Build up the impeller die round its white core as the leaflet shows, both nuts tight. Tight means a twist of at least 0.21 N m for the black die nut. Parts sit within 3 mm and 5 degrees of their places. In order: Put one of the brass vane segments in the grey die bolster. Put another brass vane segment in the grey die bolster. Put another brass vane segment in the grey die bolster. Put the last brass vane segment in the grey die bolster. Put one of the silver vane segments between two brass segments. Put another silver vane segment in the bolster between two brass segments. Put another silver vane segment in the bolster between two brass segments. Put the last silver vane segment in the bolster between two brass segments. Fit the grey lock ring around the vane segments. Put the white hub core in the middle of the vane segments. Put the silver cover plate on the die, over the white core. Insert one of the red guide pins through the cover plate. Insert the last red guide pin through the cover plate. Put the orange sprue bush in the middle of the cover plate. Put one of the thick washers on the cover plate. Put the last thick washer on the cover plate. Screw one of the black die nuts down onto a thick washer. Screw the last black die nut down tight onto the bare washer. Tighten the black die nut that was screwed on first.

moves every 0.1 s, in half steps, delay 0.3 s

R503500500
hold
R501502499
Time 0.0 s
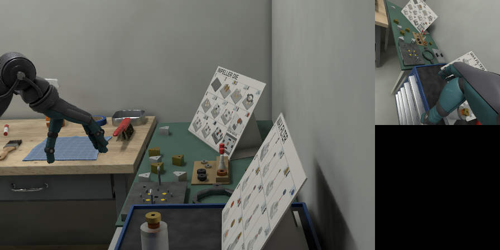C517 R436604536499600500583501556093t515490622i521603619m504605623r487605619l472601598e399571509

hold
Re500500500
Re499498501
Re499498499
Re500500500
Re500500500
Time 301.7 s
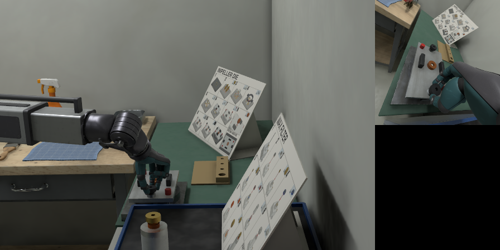C517 R470654598499600500568501574022t515530621i524566623m506566622r492529570l484530561e431603583

R501498504499610499500t502511497r500500496l500500499
R501498504499610499500m500494498
R503498506499610499500t503509497i499494499m500495498
R503498506497610500500t503507498i499495499m500496499r500501497
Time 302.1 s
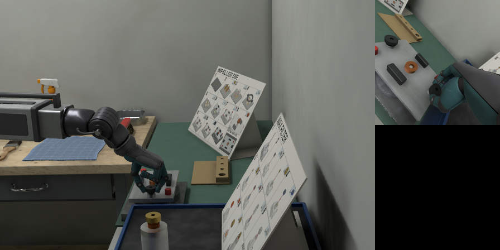C517 R470654599499600501600502497023t514529622i524567623m506567623r492528567l484531557e419603600

R503498506497614500500
R504498504497616500500t503506498
R504498504499616501500m500495498
R503498503499616501500
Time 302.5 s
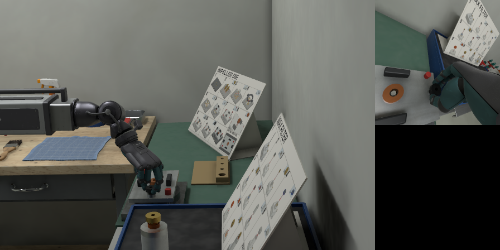C517 R470654599500600502564502423023t515529621i524567623m506568623r492529565l483531557e425603618

R504498501497616503500t502508498m500494498
R504498501499616504500t502510497i498494499
R504498501500614503500t502512497i498493499m500494498
R503498503500578503500t502511497
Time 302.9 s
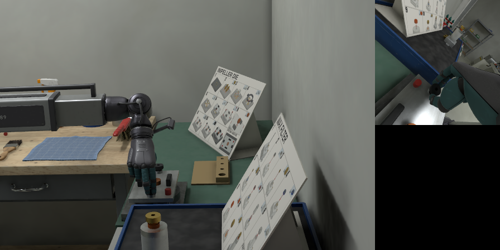C517 R470654599502600501482501402023t516529621i524567623m506567623r492529564l483531556e446603626

R501498501500530503500t502510497
Rt502508497i499494498m500495498
Rt501506498i499495499m500496499
hold
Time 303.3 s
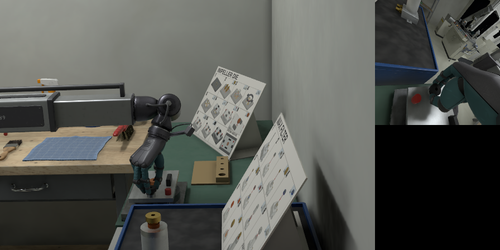C517 R470654599501600500432500426023t515530621i523567623m506568623r492529564l483531556e461603622

Rt501510497i499494499m500494498
Rt501511497i499493499
Rt501510497
R500496503
Rt501508497i499494498m500495498
Rt501507498
Ri499495499
Rt501504499i499497500m500497499r500500499
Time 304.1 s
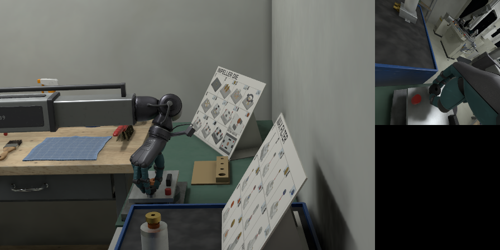C517 R470653599500600500432500426023t515530621i524567623m506567623r492529564l483531556e462603622

Rt500501500i500499500m500499500r500500499l500500501
R501498501500498500500t500499500i500501500m500501500r499500500l499500500
Rr499500500l501500500
R501498501501480501500t500499500m500501500r500500499l501500500
R501500501501436501500t500499500i500501500m500501500r501500500
R500500503500400500500t500498500i500501500m500501500
